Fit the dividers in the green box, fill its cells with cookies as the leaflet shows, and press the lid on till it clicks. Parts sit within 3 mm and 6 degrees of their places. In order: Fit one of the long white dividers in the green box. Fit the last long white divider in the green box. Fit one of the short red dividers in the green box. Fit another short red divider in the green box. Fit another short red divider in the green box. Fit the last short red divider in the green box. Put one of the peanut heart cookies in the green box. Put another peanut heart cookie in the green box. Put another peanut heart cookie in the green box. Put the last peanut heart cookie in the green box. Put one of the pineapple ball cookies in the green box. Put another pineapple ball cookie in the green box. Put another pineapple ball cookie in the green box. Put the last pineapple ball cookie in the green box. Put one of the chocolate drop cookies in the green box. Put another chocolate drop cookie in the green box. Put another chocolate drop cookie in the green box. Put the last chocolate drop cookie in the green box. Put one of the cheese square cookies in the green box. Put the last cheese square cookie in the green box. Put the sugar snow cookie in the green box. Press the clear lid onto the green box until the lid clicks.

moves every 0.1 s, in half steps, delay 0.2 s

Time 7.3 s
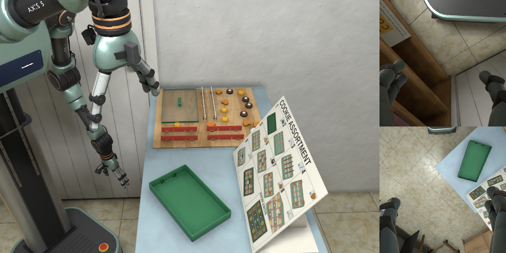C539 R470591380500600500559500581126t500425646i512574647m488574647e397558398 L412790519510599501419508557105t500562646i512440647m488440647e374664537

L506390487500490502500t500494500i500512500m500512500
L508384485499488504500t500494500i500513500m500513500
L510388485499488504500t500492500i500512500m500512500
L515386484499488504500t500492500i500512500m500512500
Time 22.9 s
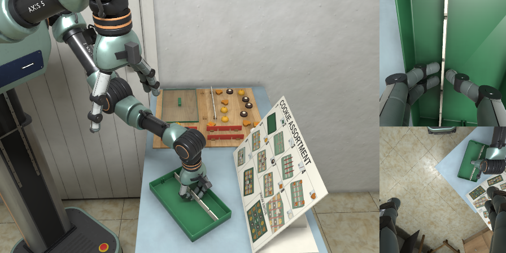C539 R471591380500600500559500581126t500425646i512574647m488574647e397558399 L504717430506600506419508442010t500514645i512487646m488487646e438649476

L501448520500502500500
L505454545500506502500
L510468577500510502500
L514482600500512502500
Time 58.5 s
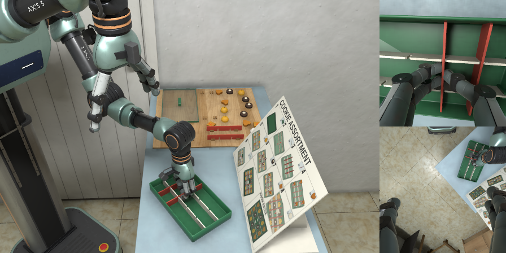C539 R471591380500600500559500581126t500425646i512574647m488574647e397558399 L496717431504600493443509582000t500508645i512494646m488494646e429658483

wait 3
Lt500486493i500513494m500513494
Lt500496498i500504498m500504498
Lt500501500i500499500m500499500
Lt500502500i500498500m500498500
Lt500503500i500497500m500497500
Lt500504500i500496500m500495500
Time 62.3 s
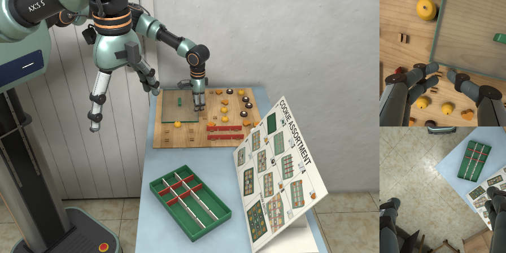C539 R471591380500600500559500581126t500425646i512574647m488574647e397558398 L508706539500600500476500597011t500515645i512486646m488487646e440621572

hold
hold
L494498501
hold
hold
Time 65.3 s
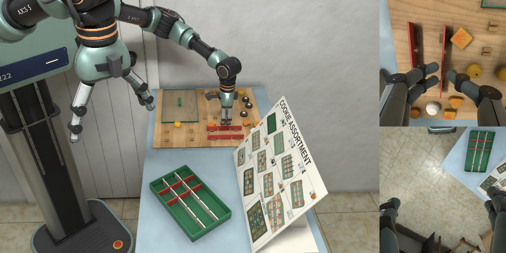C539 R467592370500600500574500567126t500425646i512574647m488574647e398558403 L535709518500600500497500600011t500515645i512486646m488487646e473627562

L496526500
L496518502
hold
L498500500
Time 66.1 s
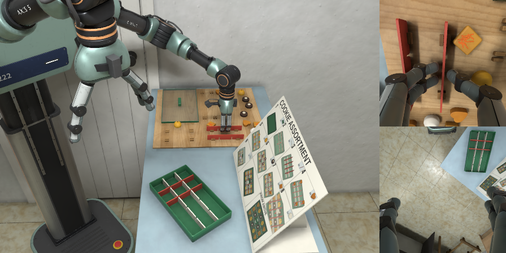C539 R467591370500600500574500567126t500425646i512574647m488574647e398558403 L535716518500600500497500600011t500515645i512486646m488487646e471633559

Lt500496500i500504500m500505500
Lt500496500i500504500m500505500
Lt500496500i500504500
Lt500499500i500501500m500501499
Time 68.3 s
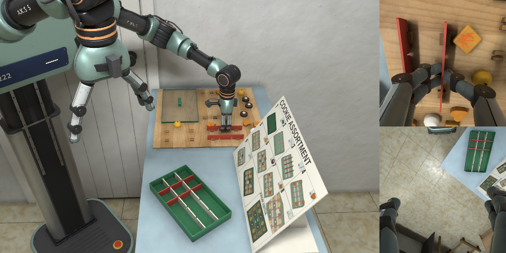C539 R467592370500600500574500567126t500425646i512574647m488574647e398558403 L536714518500600500497500600000t500507644i512493646m488493646e472632560

L485448467498494500500
L475460437498488500500
L468474411498484502500
L463488395496482502500
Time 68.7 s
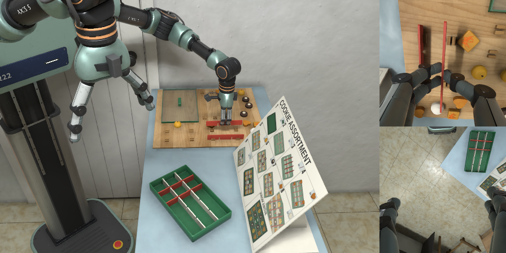C539 R466591370500600500574500567126t500425646i512574647m488574647e398558403 L532704508500600499491501600000t500507644i512493646m488493646e474627561

L461494394496482502500
L459496392498480502500
L461496392498480500500
L461498394496482500500
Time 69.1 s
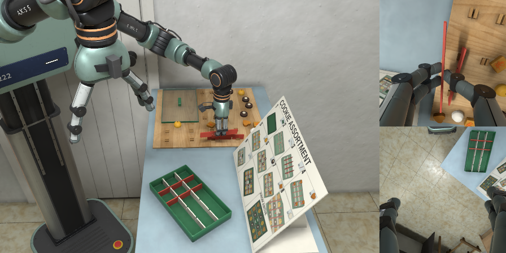C539 R467592370500600500574500567126t500425646i512574647m488574647e398558403 L526703489498600497479502598000t500507644i512493646m488493646e470644548

L461498394496482500500
L461498394496482500500
L461498392498480500500
L463498393498480500500
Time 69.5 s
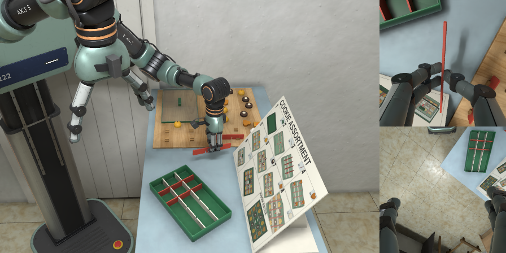C539 R467591370500600500574500567126t500425646i512574647m488574647e398558403 L518703467499600494466505594000t500507644i512493646m488493646e464657527

L461496390496480500500
L461496392496482500500
L461498394496482500500
L462502398496482500500
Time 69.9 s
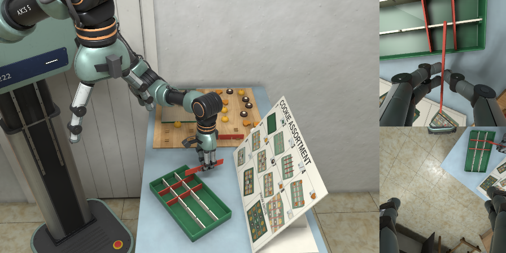C539 R467592370500600500574500567126t500425646i512574647m488574647e398558403 L511703444499600492453506588000t500507644i512493646m488493646e457662505

L464506399496482500500
L473510423498486498500
L480514449498490498500
L487510477
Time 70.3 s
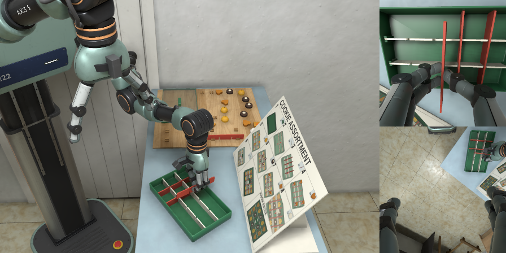C539 R467591370500600500574500567126t500425646i512574647m488574647e398558403 L504705424499600490443508582000t500507644i512493646m488493646e451660488

hold
L498498500
hold
hold
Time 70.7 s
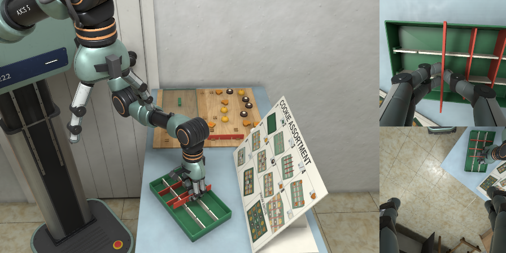C539 R467591370500600500574500567126t500425646i512574647m488574647e398558403 L503707421500599490442508581000t500507644i512493646m488493646e449660485

L498502500
L500506498500502502500
L500508498
L500506500
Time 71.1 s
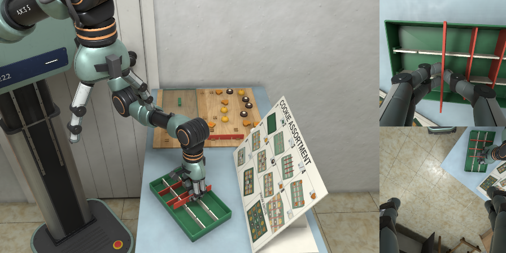C539 R467591370500600500574500567126t500425646i512574647m488574647e398558403 L503707421500599490442508581000t500507644i512493646m488493646e449660485

L498508500
L496508502
L496504502
L500500504
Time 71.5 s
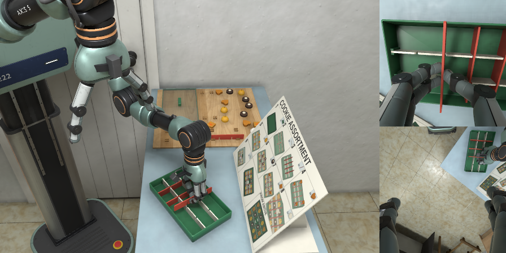C539 R467591370500600500574500567126t500425646i512574647m488574647e398558403 L503710421499599490442508581000t500507644i512493646m488493646e450660485

hold
L502500502
L500502502
L500504502500500498500t500480489i500517491m500518491
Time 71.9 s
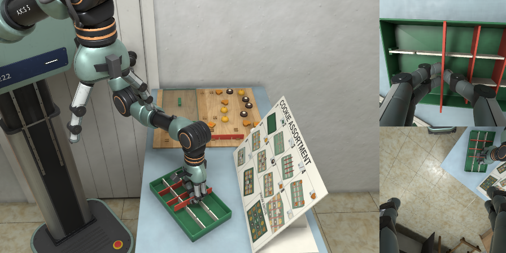C539 R467591370500600500574500567126t500425646i512574647m488574647e398558403 L504710421499599490442508581000t500507644i512493646m488493646e450660485

L498508502502500496500
L496510500504500496500
L494510500504500496500
L496508498504500494500
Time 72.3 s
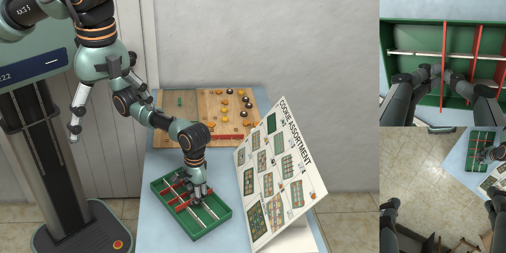C539 R467591370500600500574500567126t500425646i512574647m488574647e398558403 L504712421501600491442508581000t500507644i512493646m488493646e449660485

L496510500
L496510500502500496500
L496510500
L496508500
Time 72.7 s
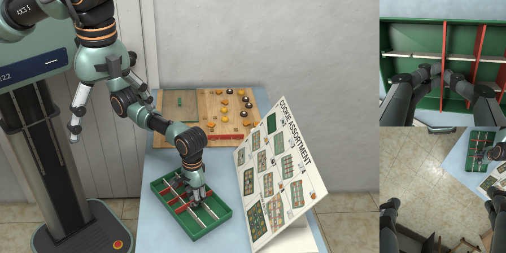C539 R467591370500600500574500567126t500425646i512574647m488574647e398558403 L503714421504600493443508581000t500507644i512493646m488493646e447660484

L498508500
L498508500
L498508500
L496506500
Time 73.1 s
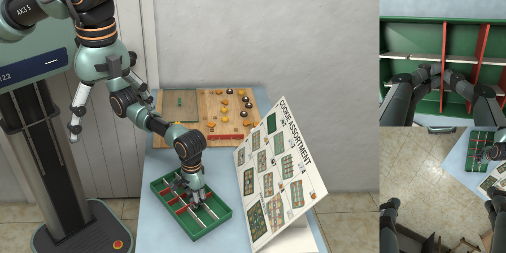C539 R467591370500600500574500567126t500425646i512574647m488574647e398558403 L503717421504600493443508581000t500507644i512493646m488493646e447660484

hold
hold
hold
L498498500
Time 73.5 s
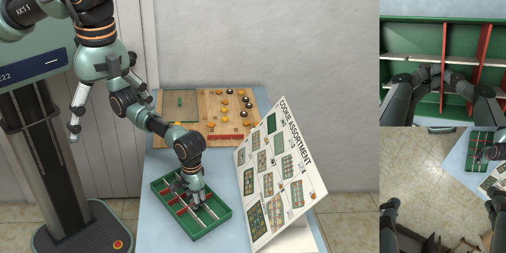C539 R466591370500600500574500567126t500425646i512574647m488574647e398558403 L503717421505600493443508581000t500507644i512493646m488493646e447660484

hold
hold
hold
hold
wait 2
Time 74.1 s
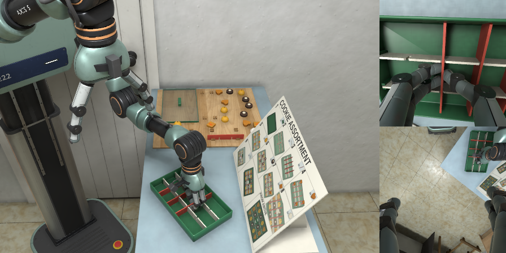C539 R467591370500600500574500567126t500425646i512574647m488574647e398558403 L503717421504600493443508581000t500508645i512493646m488493646e447660484

hold
Lt500481490i500516492
Lt500491496i500508497m500509497
Lt500501500i500500501m500500501
Lt500502500i500498500m500498500
Lt500502499i500497499m500497499
Lt500503499i500496499m500496499
Lt500503500
Lm500496500
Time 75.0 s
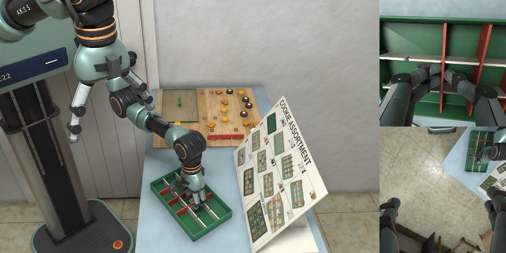C539 R467591370500600500574500567126t500425646i512574647m488574647e398558403 L503717421504600493443508581002t500510644i512491646m488491646e447660484

Lt500502501i500498501
L498484502t500502501i500498501
L498466502
L500452510500502500500
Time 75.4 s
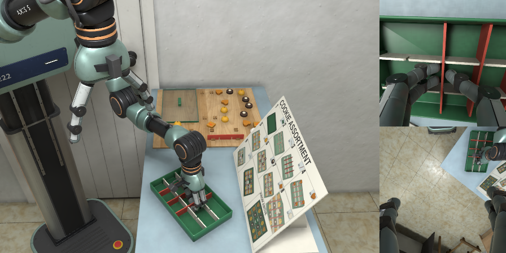C539 R467591370500600500574500567126t500425646i512574647m488574647e398558403 L503717421504600493443508581009t500513645i512488646m488487646e447661484

L505448522500504500500t500501500
L516456547502510500500
L527470577502516502500
L536486599504520502500
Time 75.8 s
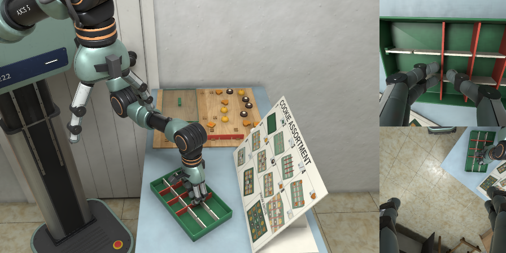C539 R466591370500600500574500567126t500425646i512574647m488574647e398558403 L505707425504600493445508583011t500515645i512487647m488486646e449661487

L539494604502520502500
L539498606502520502500
L539498608504522502500
L539498606504522502500
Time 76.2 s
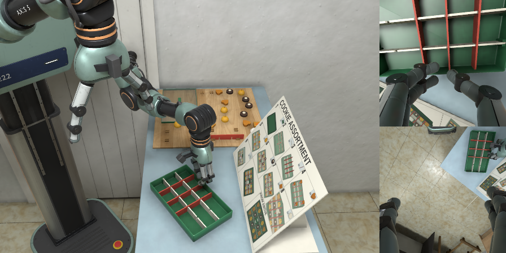C539 R467591370500600500574500567126t500425646i512574647m488574647e398558403 L512706443503600494456506590011t500515645i512487647m488486646e457662506

L539496606502522502500
L539498606502522500500
L537498605504520500500
L537498607504520500500
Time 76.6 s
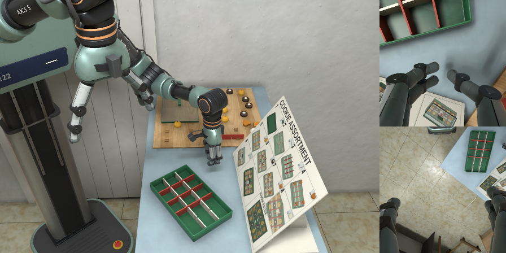C539 R467591370500600500574500567126t500425646i512574647m488574647e398558403 L521705465501600496471504596011t500515645i512487647m488486646e465656526

L539498606502522500500
L539500604502522500500
L536502603504520500500
L530508587504516500500
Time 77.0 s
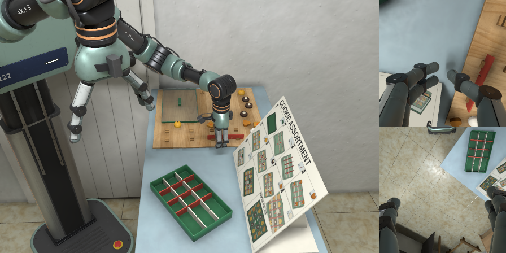C539 R467591370500600500574500567126t500425646i512574647m488574647e398558403 L529706487500600498486502599011t500515645i512487647m488486646e471645544

L521514563502512500500
L509512534500508500500
L501504514
L498498504
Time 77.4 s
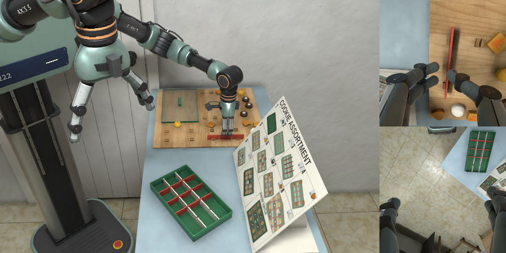C539 R467591370500600500574500567126t500425646i512574647m488574647e398558403 L536709504500600500497500600011t500515645i512487647m488486646e473639552

hold
hold
L496504500
L496512500
